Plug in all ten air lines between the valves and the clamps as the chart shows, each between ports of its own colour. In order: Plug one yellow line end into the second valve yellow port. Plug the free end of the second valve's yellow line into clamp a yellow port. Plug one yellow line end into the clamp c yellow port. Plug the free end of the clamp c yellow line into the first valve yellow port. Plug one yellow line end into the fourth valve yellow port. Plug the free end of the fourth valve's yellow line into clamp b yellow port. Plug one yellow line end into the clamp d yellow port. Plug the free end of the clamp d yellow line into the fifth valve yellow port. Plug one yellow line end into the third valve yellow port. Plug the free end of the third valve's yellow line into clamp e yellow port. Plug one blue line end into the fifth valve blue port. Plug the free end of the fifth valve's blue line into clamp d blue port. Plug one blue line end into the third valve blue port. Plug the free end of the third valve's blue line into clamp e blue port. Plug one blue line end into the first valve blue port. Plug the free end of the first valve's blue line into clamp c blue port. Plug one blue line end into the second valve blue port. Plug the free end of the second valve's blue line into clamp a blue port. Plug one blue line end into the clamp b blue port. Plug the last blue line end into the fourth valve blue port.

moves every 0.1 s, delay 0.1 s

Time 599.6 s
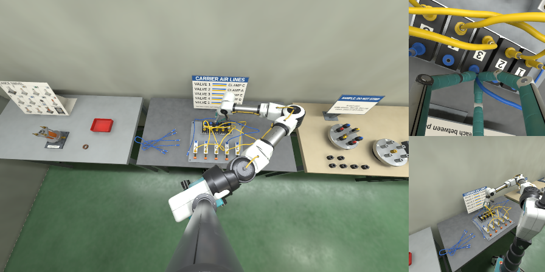C568 R525757387484599497402485513002t500492699i505505699m496505699e606654339 E472569

hold
Rt500496499i505503500m496502499
Rt500495499i504503499
Rm496503499
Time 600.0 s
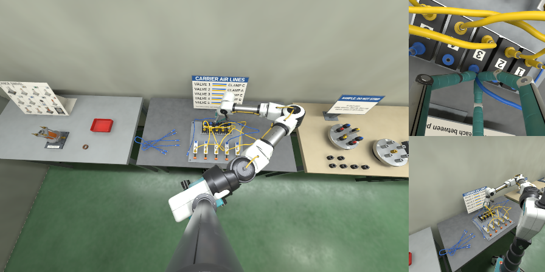C568 R524757387484599497402485513005t500490699i507505699m494506698e606654339 E472569

Rt500493500i506503500m494503500
R500499498t500492501i508503501m492503501
Rt500491501m492503501
Rt500490502i504501501m495501502
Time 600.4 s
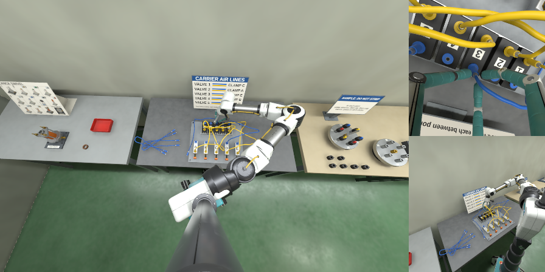C568 R524757387484599498402485513023t500481699i515510699m486509698e606654339 E472569

Rt500491501m498500501
Rt500492500
Rt500493500
Rt500492500
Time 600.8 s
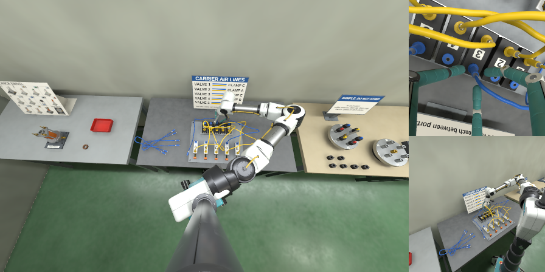C568 R524757387484599498402485513034t500470700i517510700m483510700e606654339 E472569

Rt500492500
Rt500492500
R500497498t500492500
R500489498t500493499
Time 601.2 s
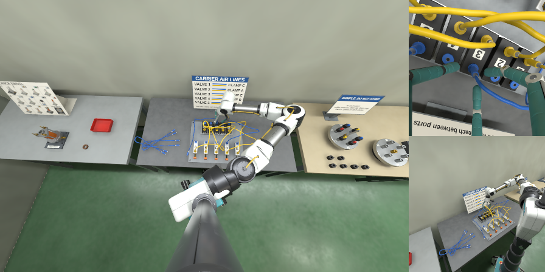C568 R524757387484599498402485513041t500459700i517510700m483510700e606654339 E472569

R499478498
R499468499
R499462499
R499457498
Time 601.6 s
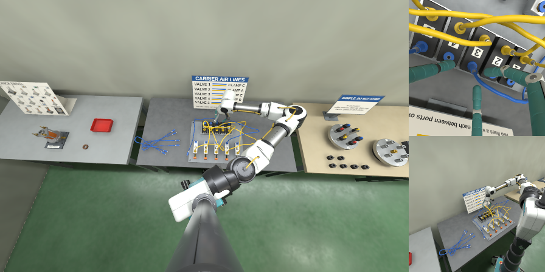C568 R524749387484599498402485513045t500453699i517510700m483510700e608652337 E472569

R499452498
R499447498
R499444499
R499443499
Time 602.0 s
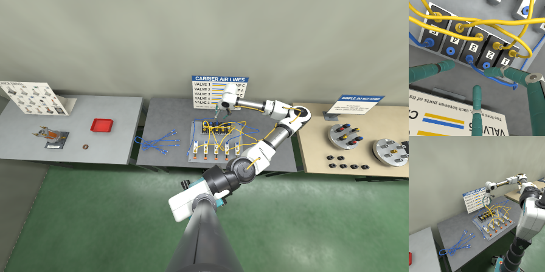C568 R524733387484599498402485513045t500453699i517510700m483510700e610650335 E472569

R499446498
R499454498e499490499
R499464498
R499478498
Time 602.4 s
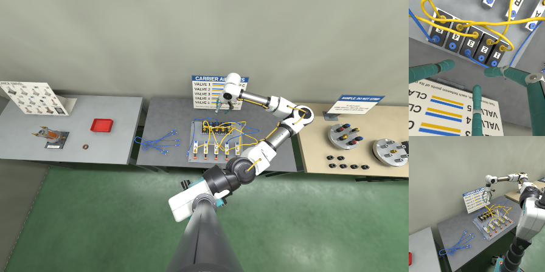C568 R524716387484599498402485513045t500453699i517510700m483510700e610647335 E472569

R499489498
hold
hold
hold
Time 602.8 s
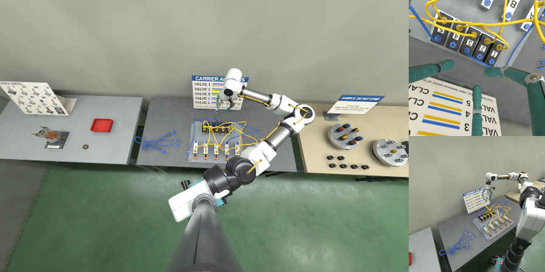C568 R524712387484599497402485513045t500453699i517510700m483510700e609646335 E472569

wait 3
R499499498
hold
hold
R491499499500504499500
R481498500500507498500
R467498501500512497500
R457499502500515497500
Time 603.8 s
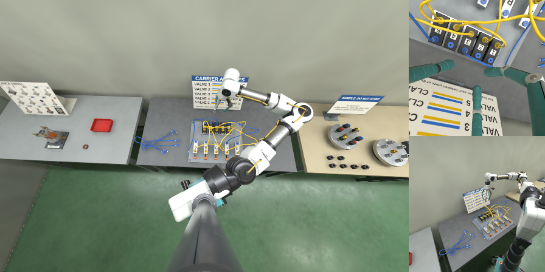C568 R519712388486599498403487520045t500453699i517510700m483510700e605644339 E472569

R449499502500519497500
R444499502500521496500e459483533
R441499501500522496500e454482533
R441500501500522496500e451482531
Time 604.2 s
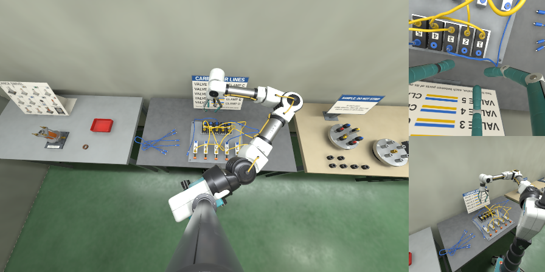C568 R503712389490599500409491539045t500453699i517510700m483510700e596641348 E472569

R443502497500522497500
R445503493499522497500
R447506486499522497500
R448508481499522497500
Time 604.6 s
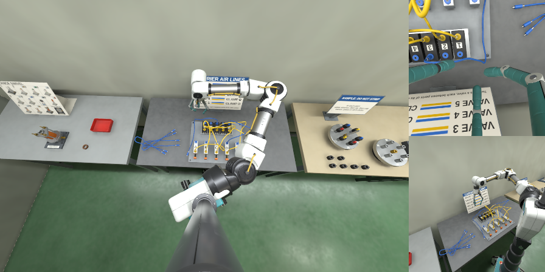C568 R482713387496600501424496565045t500453699i517510700m483510700e573634361 E472569

R451512475498522497500e455495515
R452514470498522497500e454496513
R454515467498522498500e454498511
R454515466498522498500e455500509
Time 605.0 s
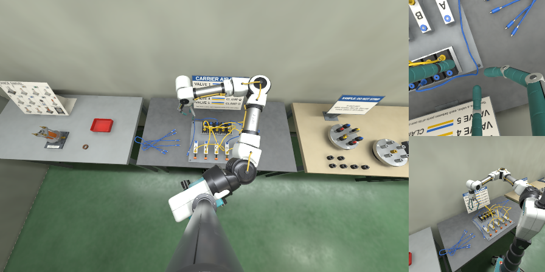C568 R466718378500600500443500582045t500453699i517510700m483510700e556632366 E472569

R457514468498521498500e457502507
R461514470497520498500e460503505
R468511475498516499500
R475508481498512500500
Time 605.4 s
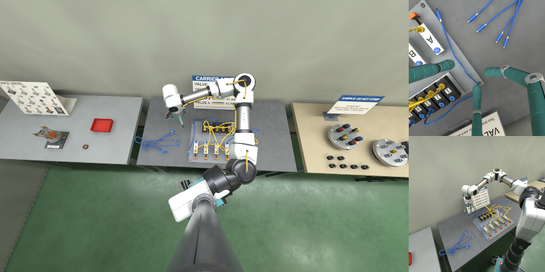C568 R453723368502600497465504593045t500453699i517510700m483510700e541633368 E472569

R486504488499507500500
hold
hold
R500499498
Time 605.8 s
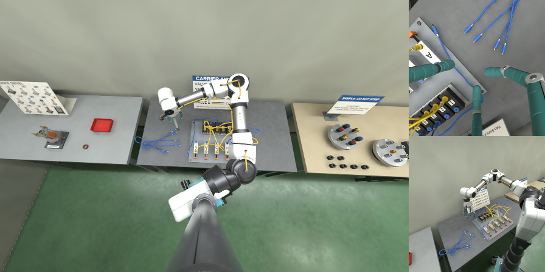C568 R450725366502600495471505595045t500453699i517510700m483510700e538633368 E472569

hold
B500501499
B499505492
B498513480
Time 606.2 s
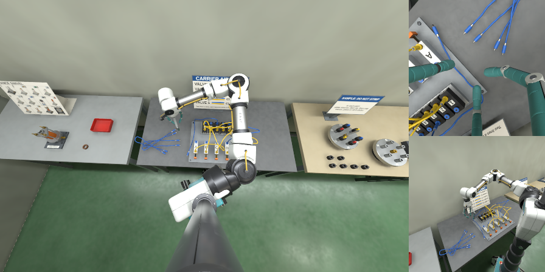C568 R449725365502600495471505595045t500453699i517510700m483510700e537633367 E472569

B498521465
B497529451
B496536440
B496541432
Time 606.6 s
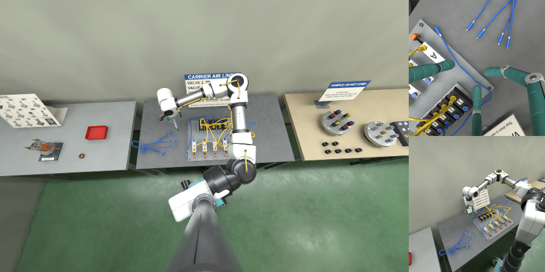C568 R447725364502600495470505595045t500453699i517510700m483510700e533633368 E472569

B496543427
B496544425
B496543426
B496540431
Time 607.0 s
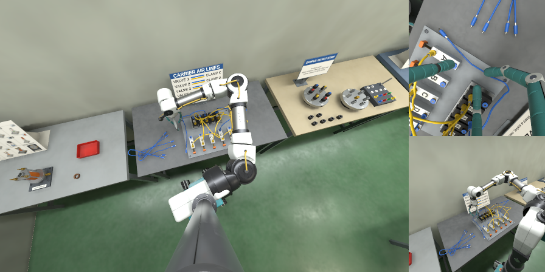C568 R449725365502600496470505595045t500453699i517510700m483510700e536633368 E472569

B497535439
B497529449
B498522462
B498513477
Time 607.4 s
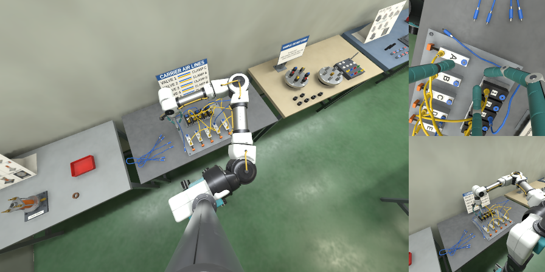C568 R451725366502600495471505595045t500453699i517510700m483510700e540633369 E472569

hold
hold
hold
hold
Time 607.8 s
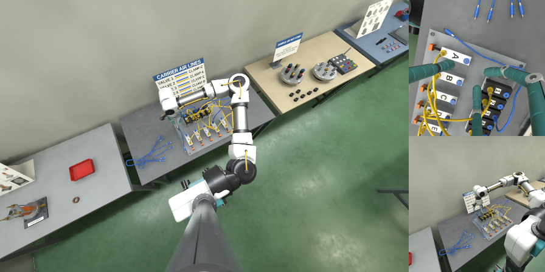C568 R451725366502600495470505595045t500453699i517510700m483510700e539633369 E472569

hold
hold
hold
hold
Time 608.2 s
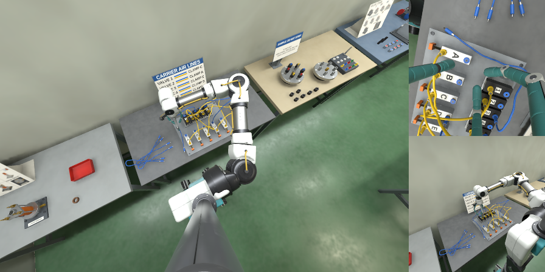C568 R450725366502600495471505595045t500453699i517510700m483510700e538633368 E472569

hold
hold
R498510499497500499500
R497522500494500498500
R495538501490500497500
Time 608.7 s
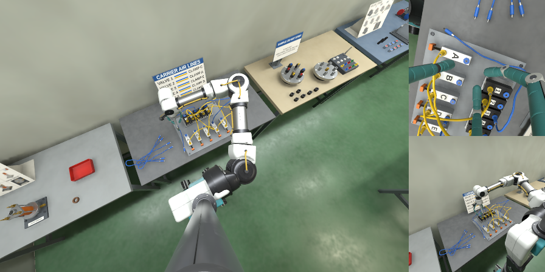C568 R449726366503600494470507595045t500453699i517510700m483510700e536635369 E472569

R494548502487500496500
R494554501488500497500e479537503
R495556500490500497500e479537502
R496553499493500498500e485532500
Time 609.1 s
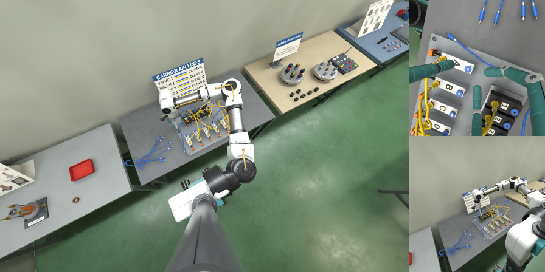C568 R448743365507598479471522593045t500453699i517510700m483510700e529647369 E472569

R498550499e487531499
R499546499e492528498
R500544499e494526498
R500539499e492523498
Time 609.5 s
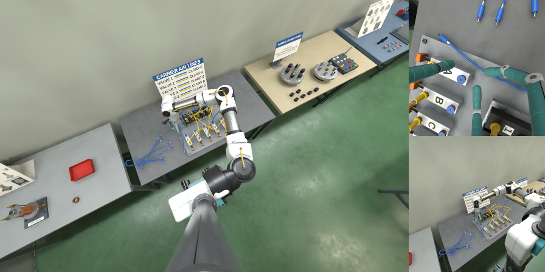C568 R447759365509596474471527592045t500453699i517510700m483510700e526655369 E472569

R500534498
R499520499
hold
hold
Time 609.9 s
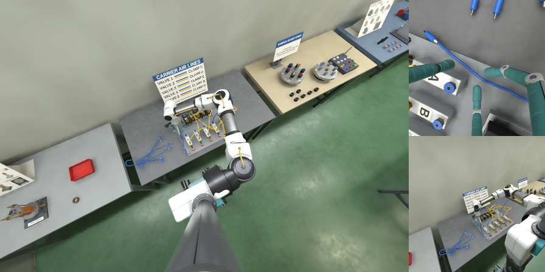C568 R447771365508596475471527592045t500453699i517510700m483510700e523662368 E472569

hold
R503504500499502500500
R506509501499504500500
R507513501
